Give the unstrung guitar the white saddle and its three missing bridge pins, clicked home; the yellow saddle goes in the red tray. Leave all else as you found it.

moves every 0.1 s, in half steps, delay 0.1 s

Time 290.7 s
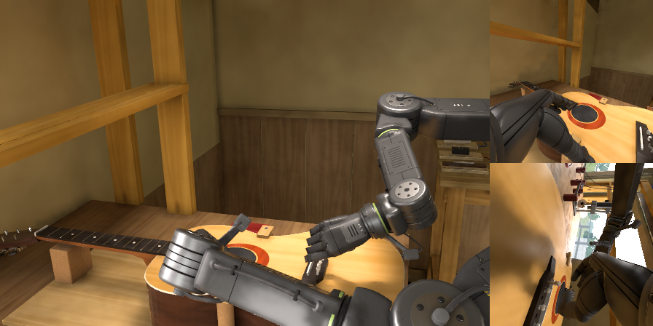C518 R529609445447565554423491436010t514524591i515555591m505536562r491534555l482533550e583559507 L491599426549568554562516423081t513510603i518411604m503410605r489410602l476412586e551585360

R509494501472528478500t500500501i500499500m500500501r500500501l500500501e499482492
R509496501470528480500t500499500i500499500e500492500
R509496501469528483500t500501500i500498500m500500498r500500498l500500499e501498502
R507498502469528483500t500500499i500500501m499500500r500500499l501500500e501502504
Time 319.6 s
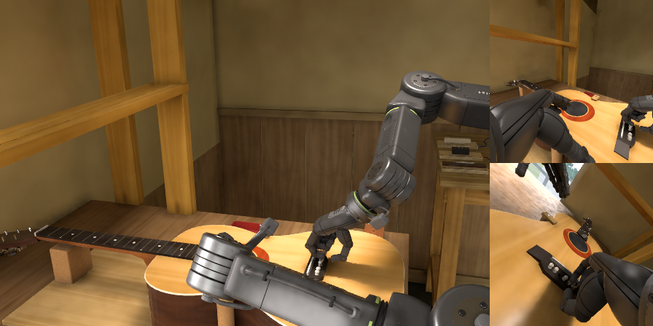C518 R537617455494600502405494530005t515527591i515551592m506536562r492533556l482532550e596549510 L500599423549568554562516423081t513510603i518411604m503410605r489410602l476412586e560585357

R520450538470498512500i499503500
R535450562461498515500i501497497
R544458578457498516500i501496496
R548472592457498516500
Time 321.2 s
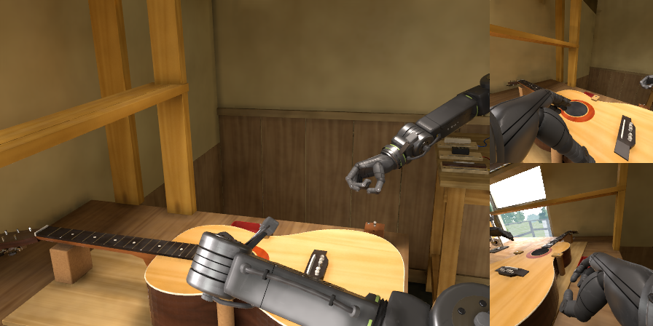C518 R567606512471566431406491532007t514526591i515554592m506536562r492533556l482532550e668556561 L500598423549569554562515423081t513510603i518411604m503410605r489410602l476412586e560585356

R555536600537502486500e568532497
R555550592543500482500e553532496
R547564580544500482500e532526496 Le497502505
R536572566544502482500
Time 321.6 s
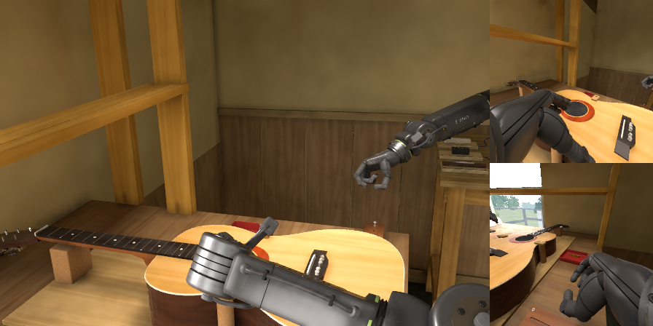C518 R576612530474580445406491532007t514526591i515554592m506536562r492533556l482532550e680559560 L500598423549569554562516423081t513510603i518411604m503410605r489410602l476412586e560585356

R525572546544502482500
R517568528544502482500
R511560513545502483500
R506550504545502483500
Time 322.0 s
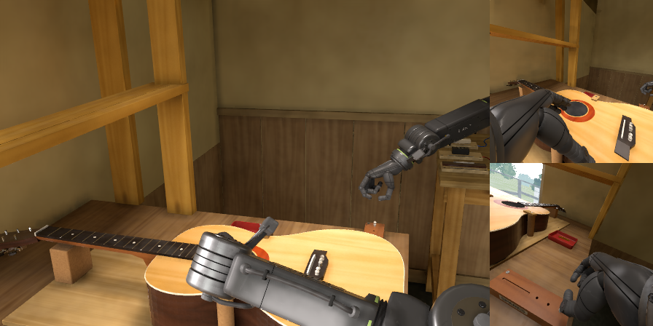C518 R581625540483593468405493530007t514526591i515554592m506536562r492533556l482532550e681562560 L500598423549569554562515423081t513510603i518411604m503410605r489410602l476412586e560585357

R502540499546504485500
R501532496542504487500
R501526496529502491500
R501522497517500494500
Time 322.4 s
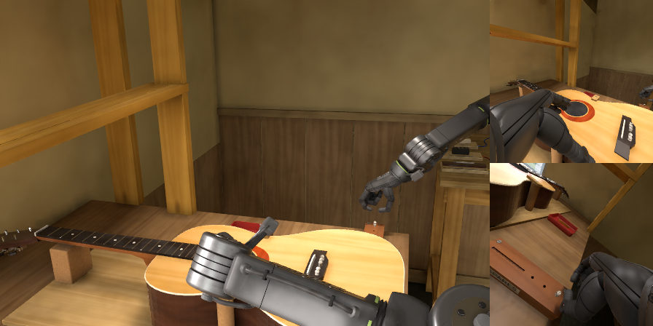C518 R582633542492600494405494530007t514526591i515554592m506536562r492533556l482532550e674562561 L500598423549569554562515423081t513510603i518411604m503410605r489410602l476412586e560585357

R502516499
R502510499
hold
hold
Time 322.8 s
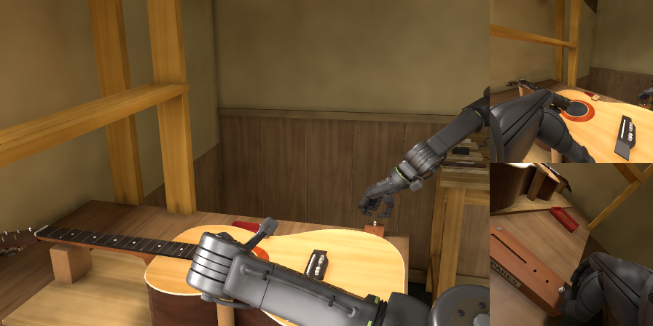C518 R582637542495600502405494530007t514526591i515554592m506536562r492533556l482532550e670563561 L500598423549569554562515423081t513510603i518411604m503410605r489410602l476412586e560585357

hold
hold
hold
R501500497
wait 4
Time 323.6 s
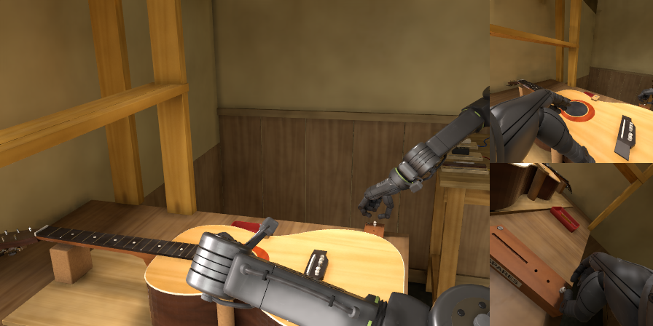C518 R582637542495600502405494530007t514526591i515554592m506536562r492533556l482532550e670563561 L500598423549569554562515423081t513510603i518411604m503410605r489410602l476412586e560585357

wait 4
R501510497
R501520497
R501524497
R502522499
R502516499e496512499
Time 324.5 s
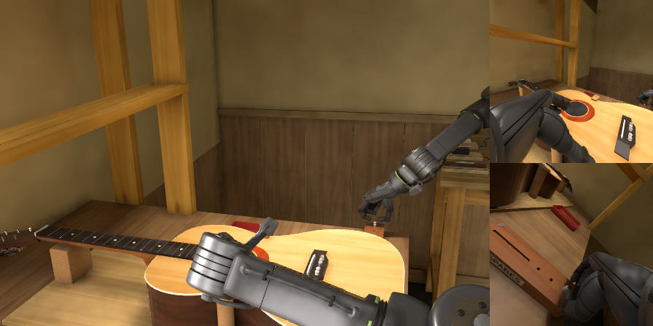C518 R582640541495600502405494530007t514526591i515554592m506536562r492533556l482532550e669564561 L500599423549569554562515423081t513510603i518411604m503410605r489410602l476412586e560585357

R504510499
R502504499
R502502499
hold
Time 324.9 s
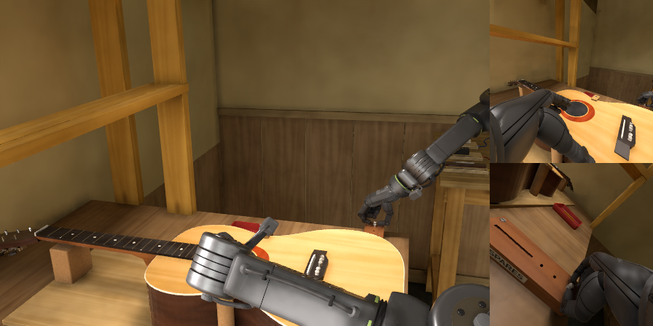C518 R582642541495600502405494530007t514526591i515554592m506536562r492533556l482532550e669565561 L500598423549569554562516423081t513510603i518411604m503410605r489410602l476412586e560585357

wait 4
R502498499
hold
hold
Ri500498500
Rt501503500i501495500
hold
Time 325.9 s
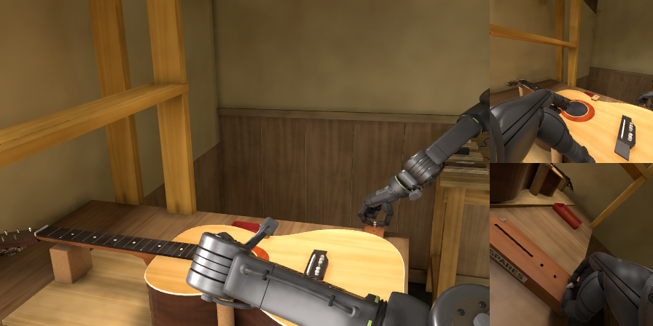C518 R582642541495600502405494530007t514526591i515553592m506536562r492533556l482532550e668565561 L500598423549569554562515423081t513510603i518411604m503410605r489410602l476412586e560585357

Rt500503500i500495500
Rt500503500i501495500
Rt500503500i501495500
Rt500499499i500499499
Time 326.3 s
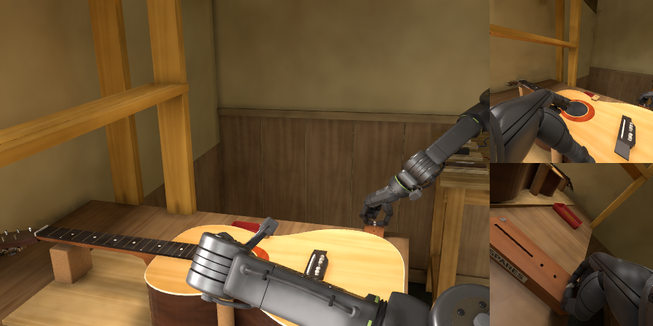C518 R582642541495600502405494530001t515529591i515548592m506536562r492533556l482532550e668565561 L500598423549569554562515423081t513510603i518411604m503410605r489410602l476412586e560585357

Rt500502498i500498498m500500499r500500499
Ri500497498m500500497r500500497l500500498
Rt501504498
Rm500500497
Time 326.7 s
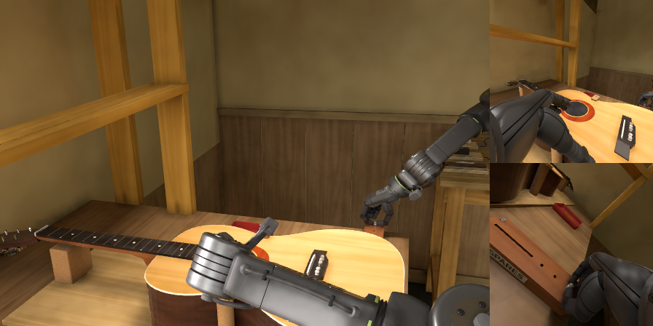C518 R582642541495600502405494530000t515529590i516546591m506536561r492534555l482532549e668565561 L500599423549569554562515423081t513510603i518411604m503410605r489410602l476412586e560585357

R502494499i501497499m500500497r500500498l501501498
R502490499t500503499r500500498
R502482499m500500498r500500498
R503476497
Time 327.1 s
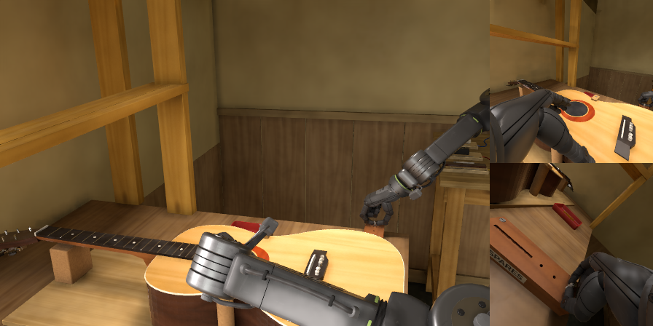C518 R582642541495600502405494530000t515529590i516546592m506537558r492533552l482533547e669565561 L500599423549569554562515423081t513510603i518411604m503410605r489410602l476412586e560585357

R501474497m500501499r500501498l500501499
R502476499
R502484499
hold
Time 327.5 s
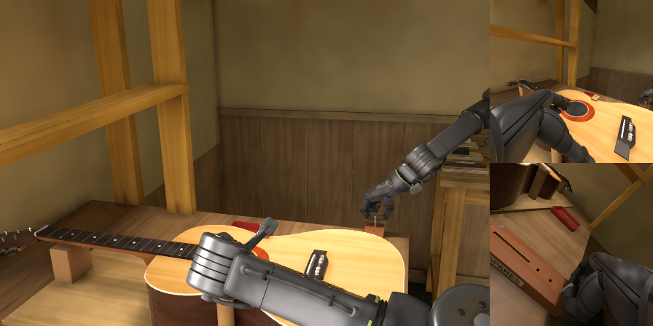C518 R582638541495600502405494530000t515529590i516546592m506537556r492534550l482534545e670564561 L500598423549569554562515423081t513510603i518411604m503410605r489410602l476412586e560585357

R502496499
hold
hold
R502486499492500502500
R503470501485500505500
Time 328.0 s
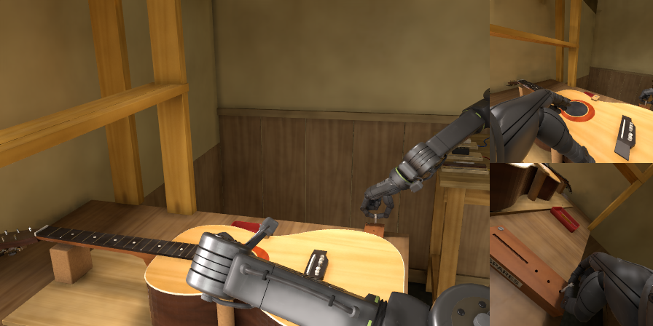C518 R582637541495600502405494530000t515529590i516546592m506537556r492534550l482534545e671564561 L500598423549569554562515423081t513510603i518411604m503410605r489410602l476412586e560585357

R502450499473498509500
R499432496464496512500
R494416487459496515500
R486406475455496517500
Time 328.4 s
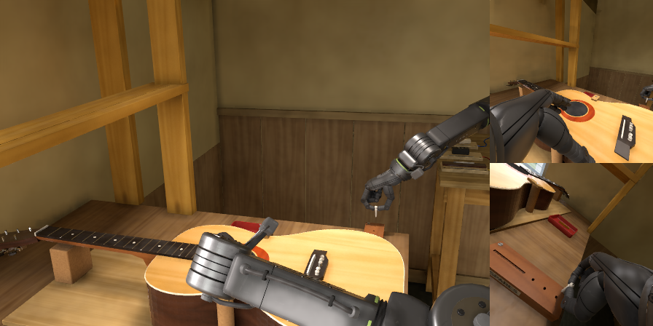C518 R582630541491599488405495530000t515529590i516546592m506537556r492534550l482534545e676562560 L500598423549568554562515423081t513510603i518411604m503410605r489410602l476412586e560585357

R476406459456496518500
R470412445455496517500
R462424428455498517500
R454436414455498517500t501503499i500496498r500501500
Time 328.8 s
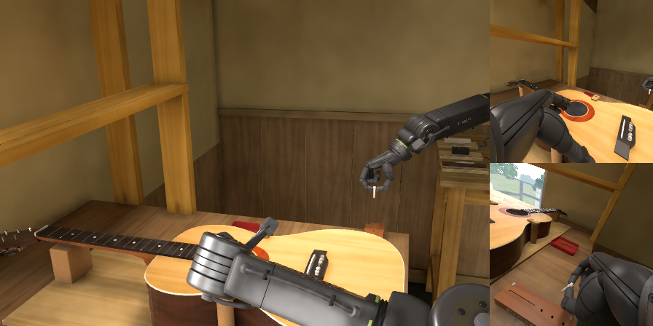C518 R578614534481591462405493529000t515529590i516546592m506537556r492534550l482534545e680561560 L500598423549569554562515423081t513510603i518411604m503410605r489410602l476412586e560585357

R447450401457498516500e443488506
R444462392459498515500e428490506
R442474386461498517500
R441484382467498515500
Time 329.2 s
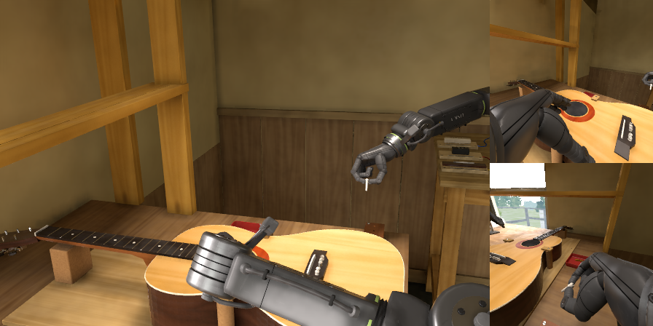C518 R568603517474576440405491530000t515529590i516545592m506537556r492535550l482534545e672559561 L500598423549569554562515423081t513510603i518411604m503410605r489410602l476412586e560585357

R441490380482498508500
R440494379501500502500
R437496377520504496500
R435496376532506494500e346506453
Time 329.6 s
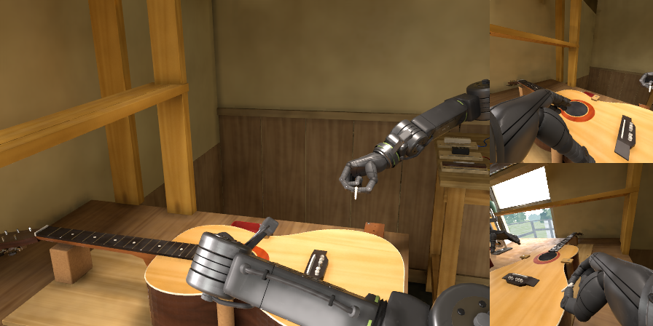C518 R557601497472567431405491530000t515529590i516545592m506537556r492535550l482534545e655563560 L500598423549569553562515423081t513510603i518411604m503410605r489410602l476412586e560585357

R435498376539508492500e336488433
R437500377545508490500e333470413
R441504382546506487500
R445508387546506487500
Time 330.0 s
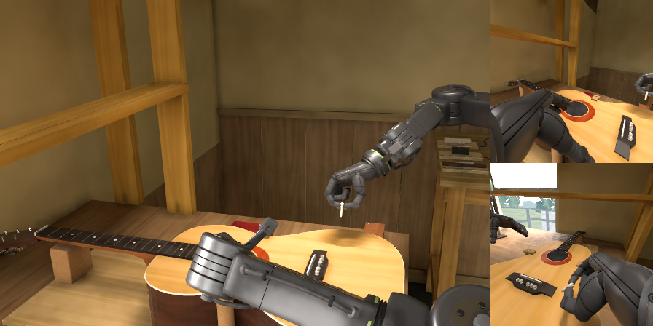C518 R545602476474581447405490531000t515529590i516545592m506537556r492535550l482534545e627562550 L500599423549569554562515423081t513510603i518411604m503410605r489410602l476412586e561585356

R451514400546506487500
R457518413547506489500
R467520429547504489500e417466371
R475524441546504487500e437448375
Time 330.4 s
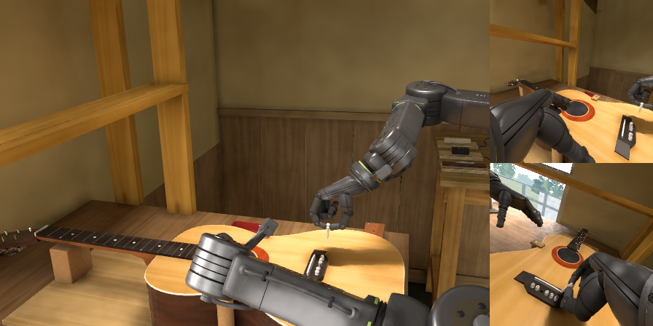C518 R537604460480593469405490531000t515529590i516545592m506537556r492535550l482534545e605556529 L499599423549568554562515423081t513510603i518411604m503410605r489410602l476412586e561585356

R483526459546504487500e453438379
R488528475543504488500e465452391
R494526489531504492500e479482429
R499522498e487512466
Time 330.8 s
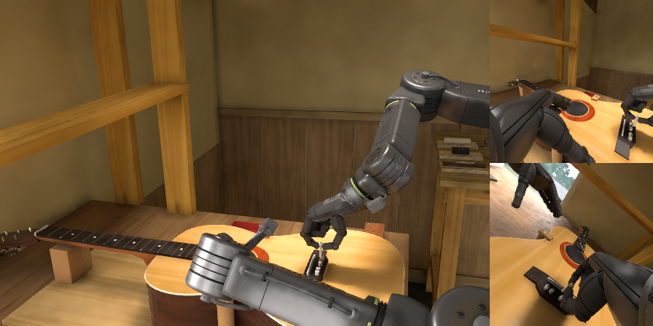C518 R532610450489599499405490530000t515529590i516545592m506537556r492535550l482534545e595547508 L500599423549568554562516423081t513510603i518411604m503410605r489410602l476412586e561585356

R503518501
R503512503
hold
hold
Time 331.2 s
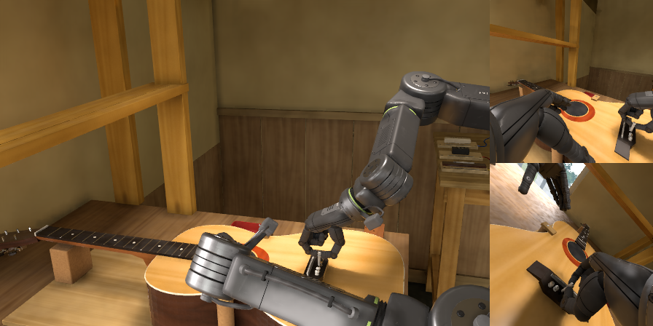C518 R532613450491599506405489530000t515529590i516545592m506537556r492535550l482534545e594549504 L500599423549569554562515423081t513510603i518411604m503410605r489410602l476412586e561585356

hold
hold
hold
hold
hold
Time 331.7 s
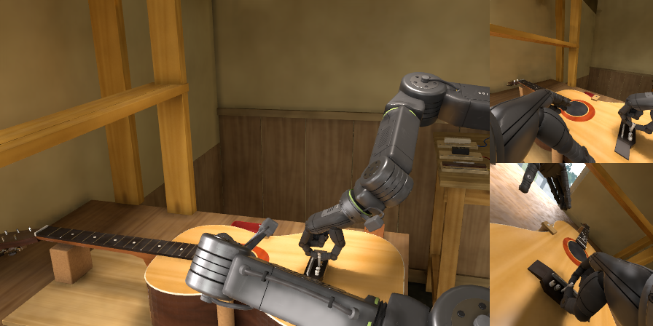C518 R532614450490599506405489530000t515529590i516545592m506537556r492535550l482534545e594549504 L500599423549568554562515423081t513510603i518411604m503410605r489410602l476412586e561585356

hold
R505498503
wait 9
R501500502497500499500
R501504502495498497500
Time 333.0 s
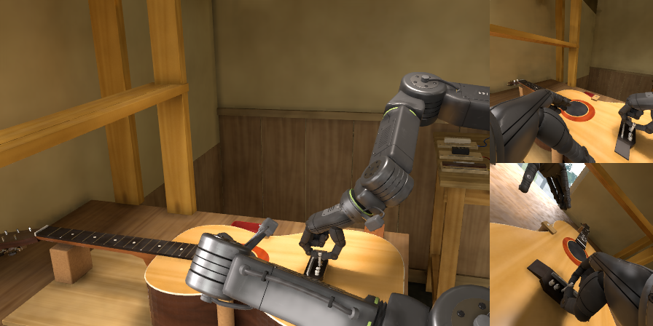C518 R532614450490599506405489530000t515529590i516545592m506537556r492535550l482534545e594549505 L500599423549568554562516423081t513510603i518411604m503410605r489410602l476412586e561585356

R501506504
R503506503496500499500
R503506501
R503506501
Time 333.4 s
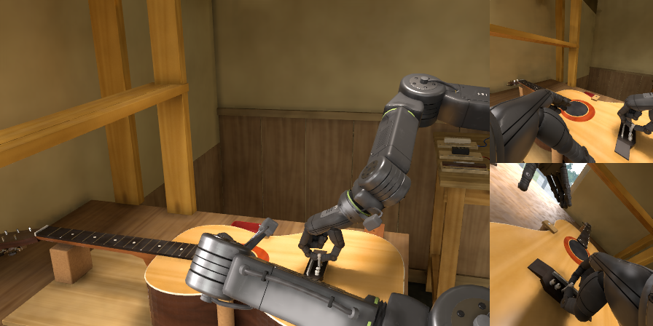C518 R532615451492600504405491530000t515529590i516545592m506537556r492535550l482534545e594550506 L500599423549568554562516423081t513510603i518411604m503410605r489410602l476412586e561585356

hold
hold
hold
R504502501t500504499i501495497
R504504501t500506498i502493495m500500499r500500499l500500499
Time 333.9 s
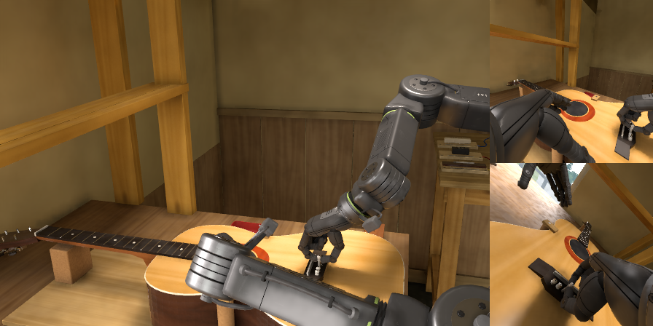C518 R532616451491600503405491530000t515529590i516545592m506537556r492535550l482534545e594550506 L500599423549568554562516423081t513510603i518411604m503410605r489410602l476412586e561585356

R504506501m500500498r500501498l500500498
R503506501t500507498i501493496
R503508501m500500498r500501498
R503510501l500501499
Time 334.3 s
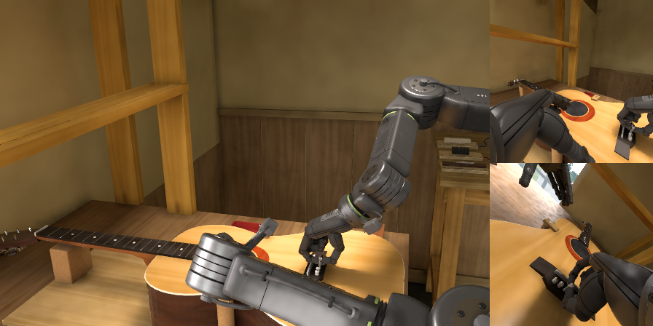C518 R532617451491600503405491530000t514530590i518544590m506537554r492536548l482534544e594551506 L500599423549568554562516423081t513510603i518411604m503410605r489410602l476412586e561585356

hold
hold
hold
hold
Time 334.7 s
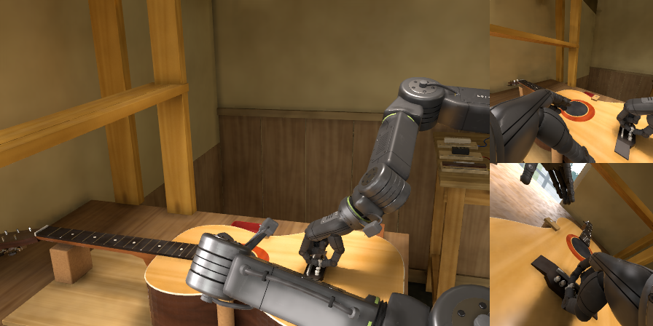C518 R532618451492600503405491530000t514529591i517544591m506537553r492536547l482535543e594552505 L500599423549568554562516423081t513510603i518411604m503410605r489410602l476412586e561585357

R503496501t503507497
R503494501
hold
hold
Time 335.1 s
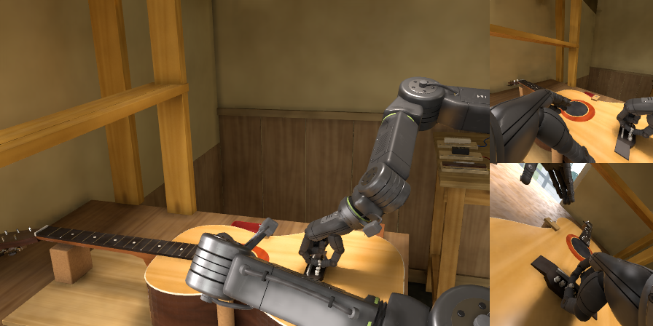C518 R532618451492600503405491530000t515529591i517544591m506537553r492536547l482535543e594552505 L500599423549568554562516423081t513510603i518411604m503410605r489410602l476412586e561585356

R503496501
hold
hold
hold
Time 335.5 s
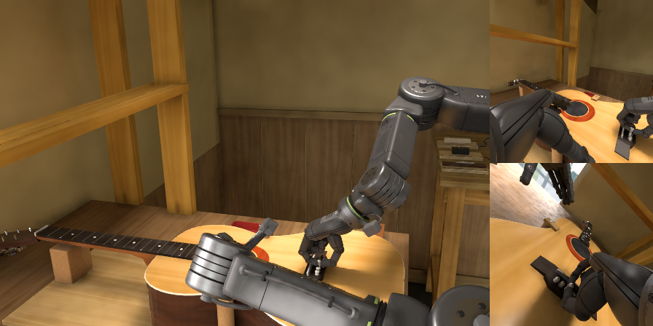C518 R532618451492600503405491530000t515529591i517544591m506537553r492536547l482535543e594551506 L500599423549568554562516423081t513510603i518411604m503410605r489410602l476412586e561585356

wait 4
Rt501504498i500497498
Rt500501500i500499500
Rt500499500i500501500
Rt500498500i500501500
